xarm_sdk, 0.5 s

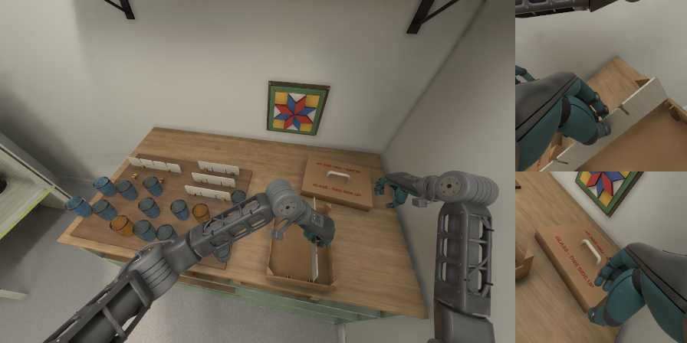R 665 -299 1035, 0 0 -100, 92 40 0, 34, tips 15 22 124, 23 71 125, 6 71 125, -10 41 67. L 492 -100 987, 6 -9 -99, 1 100 -9, 0, tips 16 -40 124, 24 -52 125, 5 -51 125, -10 -38 59. Base. Camera 235 19 1574, 62 16 -76, 24 -97 0
right.set_servo_cartesian([665.0, -299.5, 1034.8, -180.0, 0.1, 113.7])
right.set_gripper_position(301)
right.move_thumb(14.5, 22.0, 124.0)
right.move_index(23.3, 70.9, 125.4)
right.move_middle(6.5, 71.0, 124.9)
right.move_ring(-10.1, 40.5, 66.5)
left.set_servo_cartesian([491.5, -99.9, 986.8, -174.7, 3.5, 179.5])
left.set_gripper_position(0)
left.move_thumb(16.4, -39.7, 123.5)
left.move_index(24.4, -52.4, 124.5)
left.move_middle(4.6, -50.6, 125.3)
left.move_ring(-10.1, -38.1, 58.8)
base.move(0.0, 0.0, 0.0)

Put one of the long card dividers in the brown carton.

right.set_servo_cartesian([665.1, -299.5, 1034.9, -180.0, 0.2, 113.7])
right.set_gripper_position(302)
right.move_thumb(14.6, 21.8, 124.0)
right.move_index(23.3, 71.1, 125.4)
right.move_middle(6.4, 71.1, 124.9)
right.move_ring(-10.1, 40.5, 66.6)
left.set_servo_cartesian([491.6, -99.8, 956.8, -174.7, 3.8, 179.2])
left.move_thumb(19.3, -67.3, 110.5)
left.move_index(20.6, -39.7, 118.4)
left.move_middle(5.1, -35.3, 116.4)
left.move_ring(-10.1, -38.1, 58.7)
base.move(-0.1, 0.0, 0.0)
